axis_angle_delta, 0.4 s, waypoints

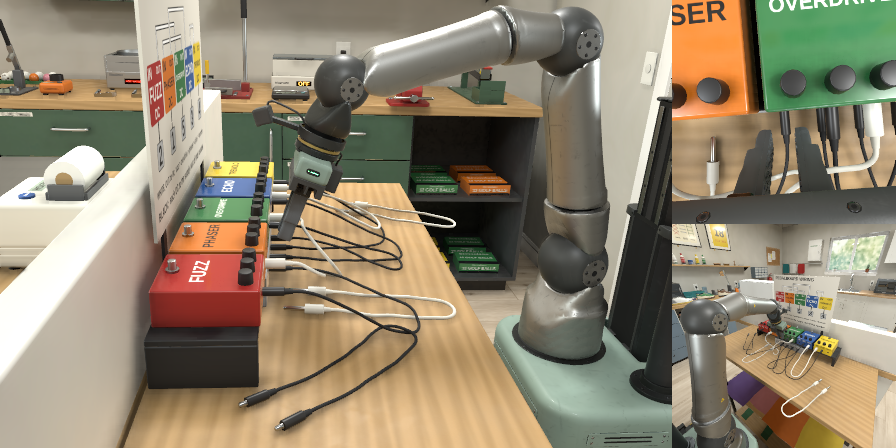R 543 115 91, 34 0 -94, 0 -100 0, 18. Camera 536 941 409, -7 -93 -35, -100 7 3

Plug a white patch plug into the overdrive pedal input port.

position: -5.1 3.1 3.8; rotation: 0.05 0.84 -0.55 8.7; gripper: 5.0
